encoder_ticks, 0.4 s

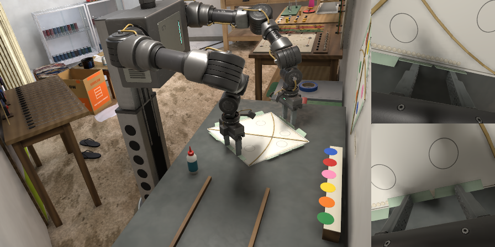R joints 86 17 -123 115 -60 -17 -42, 393 -149 14, 0 0 -100, 72 -69 0, 73. L joints 87 1 -123 64 -58 11 15, 588 87 24, 0 0 -100, -62 78 0, 49. Torso joints 754. Base. Camera 651 -1077 713, -38 78 -50, 92 36 -14
3027,2242,648,3356,1367,1855,1571,73,3036,2058,644,2773,1384,2173,2222,49,754,0,0,2048

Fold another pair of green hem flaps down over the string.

3019,2245,645,3349,1374,1851,1561,74,3022,2051,654,2797,1383,2147,2250,49,753,0,0,2048
